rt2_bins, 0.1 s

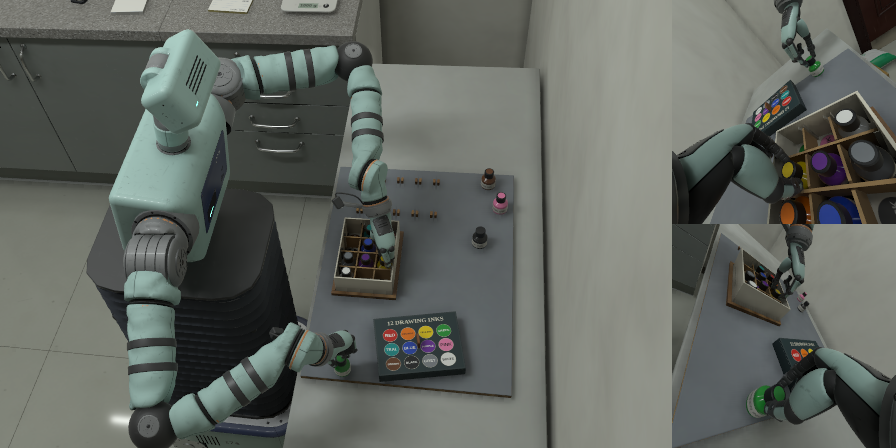R 398 -274 63, 0 0 -100, 71 71 0, 10, tips 13 23 105, 13 55 106, 6 36 62. L 460 -17 68, 0 -1 -100, -50 87 -1, 13, tips 12 -22 104, 13 -58 105, 5 -38 52. Base. Camera 623 -1014 1482, -16 60 -78, 99 15 -9

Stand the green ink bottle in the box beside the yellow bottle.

0 128 128 128 128 128 128 255 129 134 126 129 122 126 128 128 127 128 128 128 128 128 128 205 128 128 128 128 128 128 128 129 130 128 128 128
